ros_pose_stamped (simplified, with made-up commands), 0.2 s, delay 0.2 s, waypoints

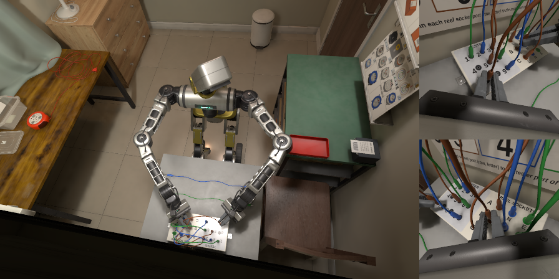R 688 -15 81, 58 50 -64, 66 -75 0, 11. L 650 150 81, 56 -53 -63, -68 -73 0, 11. Base. Camera 797 219 1265, -44 -15 -88, -16 98 -9
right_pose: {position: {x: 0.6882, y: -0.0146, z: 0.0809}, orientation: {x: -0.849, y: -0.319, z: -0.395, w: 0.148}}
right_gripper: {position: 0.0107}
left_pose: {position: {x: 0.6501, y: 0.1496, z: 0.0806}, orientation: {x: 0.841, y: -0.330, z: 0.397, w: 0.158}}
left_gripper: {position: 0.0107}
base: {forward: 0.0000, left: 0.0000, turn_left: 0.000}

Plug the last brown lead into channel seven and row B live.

right_pose: {position: {x: 0.6881, y: -0.0141, z: 0.0486}, orientation: {x: -0.848, y: -0.319, z: -0.395, w: 0.148}}
right_gripper: {position: 0.0000}
left_pose: {position: {x: 0.6498, y: 0.1500, z: 0.0480}, orientation: {x: 0.840, y: -0.331, z: 0.400, w: 0.158}}
left_gripper: {position: 0.0004}
base: {forward: 0.0001, left: 0.0000, turn_left: 0.000}
